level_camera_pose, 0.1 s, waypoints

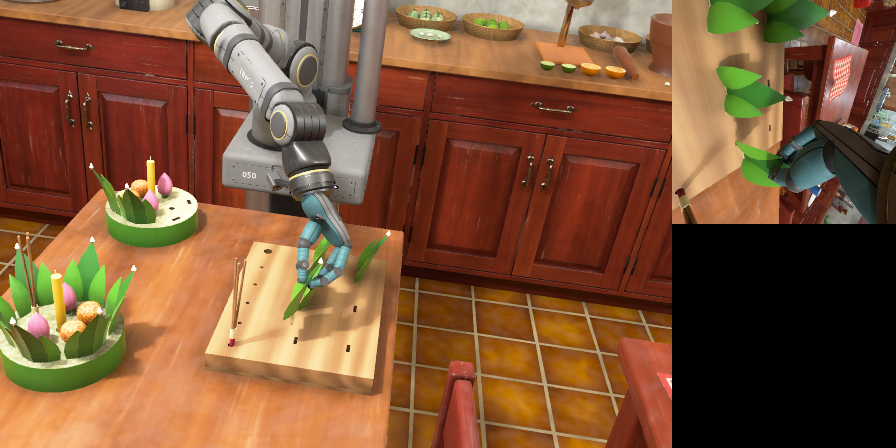R 16 553 814, -33 65 -69, 92 39 -6, 2, tips 12 30 104, 17 45 105, 4 44 105. Camera 678, 5 49 87, 100 -9 0
R504638454467565431592539494002t500500500i500500500m500500500

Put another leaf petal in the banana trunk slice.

R496636466470565430592539497000t500502499i500498500m499499499
